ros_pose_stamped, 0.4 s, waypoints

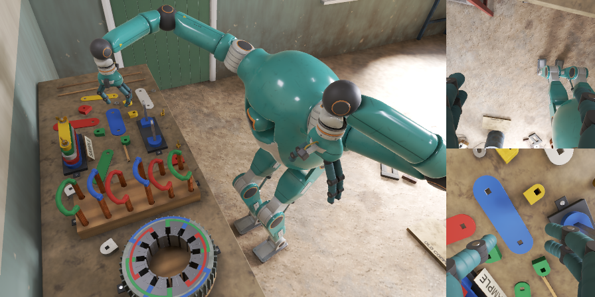R 546 -417 113, -6 -7 -100, -82 57 1, 58, tips 0 -38 145, 12 37 147, -12 37 146. L 268 357 271, 0 0 -100, 0 -100 0, 126, tips 0 75 145, 12 -74 147, -12 -74 147. Base. Camera 739 648 846, -40 -59 -70, -85 53 3
right_pose: {position: {x: 0.5455, y: -0.4171, z: 0.1129}, orientation: {x: 0.464, y: -0.885, z: 0.017, w: 0.041}}
right_gripper: {position: 0.0577}
right_thumb: {thumb_x: 0.0000, thumb_y: -0.0380, thumb_z: 0.1451}
right_index: {index_x: 0.0115, index_y: 0.0369, index_z: 0.1467}
right_middle: {middle_x: -0.0115, middle_y: 0.0369, middle_z: 0.1463}
left_pose: {position: {x: 0.2684, y: 0.3569, z: 0.2711}, orientation: {x: 1.000, y: 0.000, z: 0.000, w: 0.000}}
left_gripper: {position: 0.1261}
left_thumb: {thumb_x: 0.0000, thumb_y: 0.0751, thumb_z: 0.1454}
left_index: {index_x: 0.0115, index_y: -0.0741, index_z: 0.1465}
left_middle: {middle_x: -0.0115, middle_y: -0.0741, middle_z: 0.1465}
base: {forward: 0.0000, left: 0.0000, turn_left: 0.000}

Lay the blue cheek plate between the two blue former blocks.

right_pose: {position: {x: 0.5701, y: -0.4395, z: 0.0499}, orientation: {x: 0.659, y: -0.752, z: -0.005, w: -0.004}}
right_gripper: {position: 0.0583}
right_index: {index_x: 0.0115, index_y: 0.0364, index_z: 0.1468}
right_middle: {middle_x: -0.0115, middle_y: 0.0372, middle_z: 0.1463}
left_pose: {position: {x: 0.2687, y: 0.3569, z: 0.2711}, orientation: {x: 1.000, y: 0.000, z: 0.000, w: 0.000}}
